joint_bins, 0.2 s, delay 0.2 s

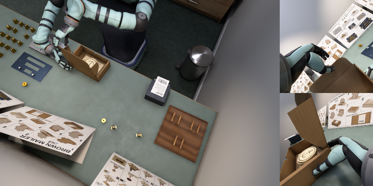R joints 68 25 -33 42 137 -73 11, 640 -26 46, -45 79 -42, 87 50 0, 81, tips 13 -11 103, 18 89 104, 3 90 105. L joints 100 38 -58 85 69 -91 88, 674 19 271, 35 -4 -94, -93 11 -35, 32, tips 13 -17 104, 18 -62 105, 4 -62 105. Torso joints 176. Base. Camera 990 531 1022, -34 -9 -93, -44 89 8

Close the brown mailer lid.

128 128 128 128 128 128 128 255 128 128 128 128 128 128 128 128 128 128 128 128 127 128 129 128 101 128 128 128 128 128 128 128 128 128 128 128 128 128
